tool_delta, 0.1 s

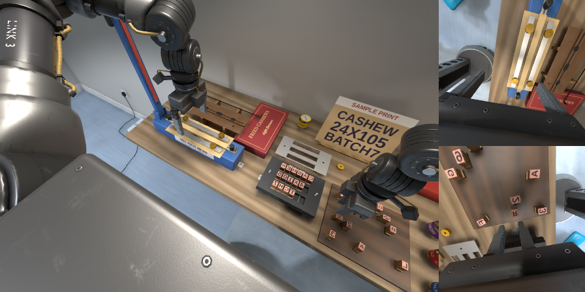R 375 552 185, 0 100 0, -53 0 -85, 27. L -88 415 422, 0 100 0, 53 0 85, 110. Base. Camera 624, 0 80 60, 100 0 0

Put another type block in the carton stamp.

R532513516500500500500 L500500500 B500500500
